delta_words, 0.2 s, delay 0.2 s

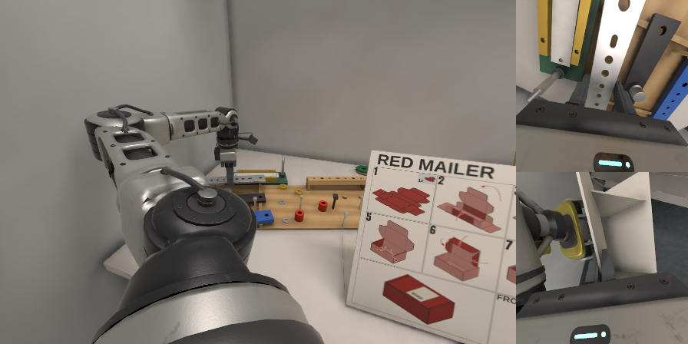R 224 232 -140, -54 81 20, 83 49 25, 3. L -96 345 581, 0 100 0, 10 0 -100, 42. Base. Head 74 29. Camera 406, 0 48 88, 100 0 0

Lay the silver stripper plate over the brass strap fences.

R up 1 tipaway 0 close 3 L right 7 up 18 away 6 ccw 16 close 10 B500500500
